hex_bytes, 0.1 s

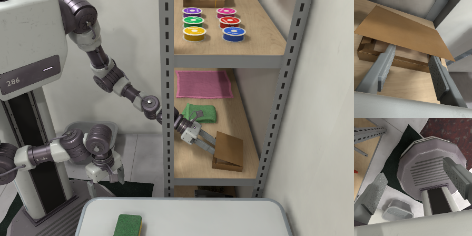R -232 843 719, 0 100 0, -67 0 -74, 104. L 156 830 922, 84 45 -32, -26 -19 -95, 60. Camera 872, 0 60 80, 100 -1 0

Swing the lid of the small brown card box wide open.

8008008008008008000007FF7FF81586F7D18156CA
